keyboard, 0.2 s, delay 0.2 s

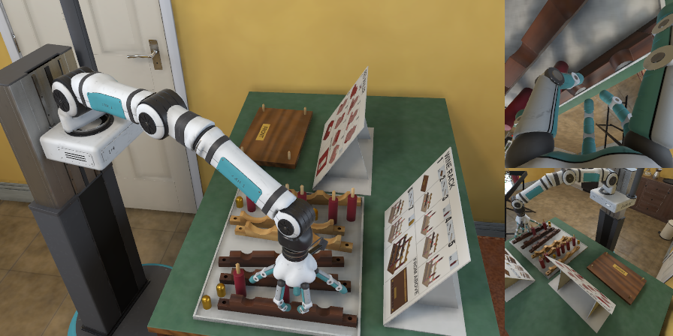R 40 967 751, -2 100 -9, -20 -9 -98, 38, tips 0 -27 147, 113 -37 129, 16 22 146, -16 22 146, -113 -37 129. Base. Camera 1043, -4 60 80, 100 7 0

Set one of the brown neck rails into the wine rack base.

> d1 f15 s1
